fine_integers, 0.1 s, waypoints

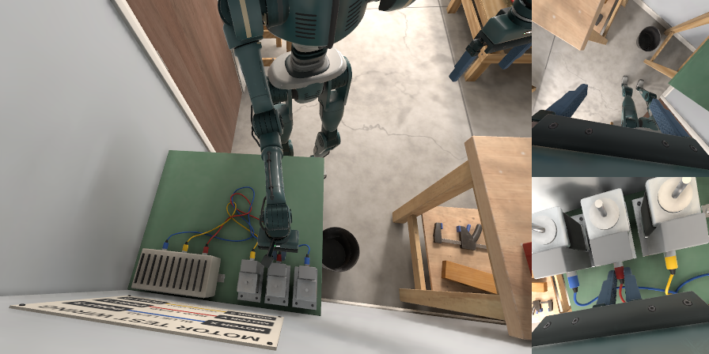R 637 -280 50, 33 -11 -94, -32 -95 0, 14. L 376 283 370, 0 0 -100, 0 -100 0, 110. Base. Camera 718 -259 838, -41 0 -91, 22 97 -10
63703,-28038,5047,29985,-4938,5460,1440,37561,28305,37012,-31414,-16,12,11000,0,0,0

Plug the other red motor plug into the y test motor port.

64186,-28184,5060,30033,-4992,5340,46,37442,28324,37059,-31414,-15,-13,11000,-37,13,-6
